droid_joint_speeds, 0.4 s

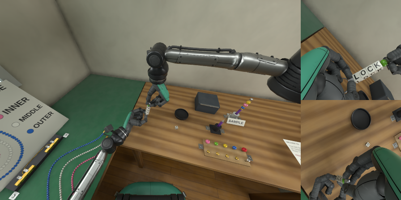R joints 104 27 -94 101 93 -91 152, 456 2 942, -11 54 -84, 17 -82 -55, 4, tips 15 37 125, 24 57 125, 6 53 125, -10 40 60, -21 40 55. L joints -10 13 -16 112 93 -19 4, 452 14 857, 26 -97 0, -97 -26 1, 0, tips 18 -36 106, 19 -56 108, 7 -44 67, -10 -42 59, -22 -41 54. Torso joints 231. Base. Head 0 38. Camera 147 0 1282, 69 0 -72, 0 -100 0

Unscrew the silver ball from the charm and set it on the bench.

[0.00, 0.10, 0.00, 0.07, -0.24, 0.29, -1.79, 1.00, 0.000, 0.003, -0.002, 0.000, 0.000, 0.000, 0.000, 0.000, 0.000, 0.000, 0.003, -0.007, -0.001, 0.003, -0.007, 0.00, 0.01, 0.00, 0.01, -0.01, 0.01, 0.02, 1.00, 0.000, 0.000, 0.000, 0.000, 0.000, 0.000, 0.000, 0.000, 0.000, 0.000, 0.000, 0.000, 0.000, 0.000, 0.000, -0.002, 0.000, 0.000, 0.000, 0.00, 0.00]
